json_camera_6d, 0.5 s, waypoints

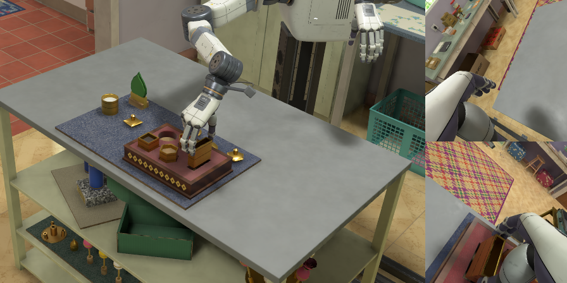R -35 9 1751, -7 83 55, -65 38 -66, 66, tips 16 5 125, 24 85 125, 7 85 125, -10 43 56, -22 42 51. L 437 -275 1933, -7 83 55, -17 -55 82, 96, tips 15 12 123, 21 -106 124, 4 -106 125, -13 -107 122, -28 -104 102. Base. Camera 1087, 7 -83 -55
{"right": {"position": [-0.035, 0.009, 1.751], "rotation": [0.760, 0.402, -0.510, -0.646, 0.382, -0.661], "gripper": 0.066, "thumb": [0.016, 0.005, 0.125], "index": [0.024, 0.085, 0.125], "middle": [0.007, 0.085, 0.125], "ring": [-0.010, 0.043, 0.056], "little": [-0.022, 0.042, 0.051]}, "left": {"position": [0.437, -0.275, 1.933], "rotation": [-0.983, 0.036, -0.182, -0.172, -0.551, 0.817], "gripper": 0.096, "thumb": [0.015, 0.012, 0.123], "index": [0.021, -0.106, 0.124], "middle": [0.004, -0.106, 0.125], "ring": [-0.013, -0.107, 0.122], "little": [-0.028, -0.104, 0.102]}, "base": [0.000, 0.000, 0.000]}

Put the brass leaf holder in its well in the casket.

{"right": {"position": [-0.037, 0.028, 1.763], "rotation": [0.765, 0.399, -0.505, -0.640, 0.386, -0.665], "gripper": 0.051, "thumb": [0.016, 0.022, 0.124], "index": [0.023, 0.078, 0.125], "middle": [0.006, 0.076, 0.124], "ring": [-0.010, 0.043, 0.056], "little": [-0.022, 0.042, 0.051]}, "left": {"position": [0.437, -0.275, 1.933], "rotation": [-0.983, 0.036, -0.182, -0.172, -0.551, 0.817], "gripper": 0.096, "thumb": [0.015, 0.012, 0.123], "index": [0.021, -0.106, 0.124], "middle": [0.004, -0.106, 0.125], "ring": [-0.013, -0.107, 0.122], "little": [-0.028, -0.104, 0.102]}, "base": [0.000, 0.000, 0.000]}
